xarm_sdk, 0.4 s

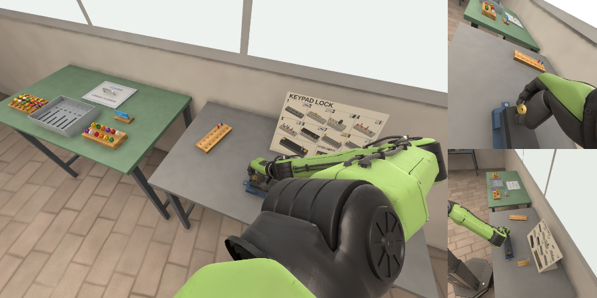R 289 -439 76, 1 0 -100, 96 -27 1, 17, tips 15 30 124, 24 61 125, 6 62 124, -10 41 59. Base. Head -46 52. Camera 103 -54 786, 43 -45 -78, -72 -70 0
arm.set_servo_cartesian([289.1, -439.2, 76.0, 179.6, -0.2, 74.3])
arm.set_gripper_position(148)
arm.move_thumb(14.9, 30.0, 123.9)
arm.move_index(23.9, 61.0, 124.7)
arm.move_middle(6.0, 62.3, 123.9)
arm.move_ring(-9.9, 40.5, 58.8)
base.move(0.0, 0.0, 0.0)
head.move(-45.8, 51.6)

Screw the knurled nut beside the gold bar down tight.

arm.set_servo_cartesian([288.0, -440.5, 76.3, 179.4, -0.2, 42.1])
arm.set_gripper_position(15)
arm.move_thumb(17.0, 38.9, 122.0)
arm.move_index(23.2, 56.3, 123.6)
arm.move_middle(6.0, 60.5, 124.2)
arm.move_ring(-9.9, 41.5, 56.7)
